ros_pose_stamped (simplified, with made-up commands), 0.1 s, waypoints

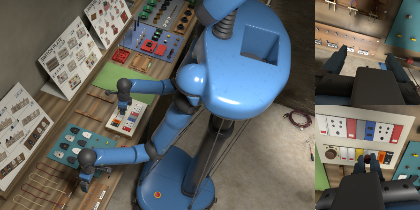R 406 12 104, 0 -1 -100, -23 97 -1, 16. L 405 456 127, 0 0 -100, 0 -100 0, 94. Base. Camera 84 985 1508, 9 -61 -79, -95 -28 11
right_pose: {position: {x: 0.4056, y: 0.0119, z: 0.1040}, orientation: {x: 0.118, y: -0.993, z: 0.005, w: 0.000}}
right_gripper: {position: 0.0159}
left_pose: {position: {x: 0.4053, y: 0.4562, z: 0.1267}, orientation: {x: -1.000, y: -0.001, z: -0.001, w: 0.000}}
left_gripper: {position: 0.0940}
base: {forward: 0.0000, left: 0.0000, turn_left: 0.000}

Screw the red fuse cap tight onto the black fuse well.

right_pose: {position: {x: 0.4250, y: 0.0694, z: 0.1043}, orientation: {x: 0.213, y: -0.977, z: 0.001, w: -0.002}}
right_gripper: {position: 0.0138}
left_pose: {position: {x: 0.4054, y: 0.4563, z: 0.1276}, orientation: {x: -1.000, y: -0.001, z: -0.001, w: 0.000}}
base: {forward: -0.0001, left: 0.0003, turn_left: 0.000}
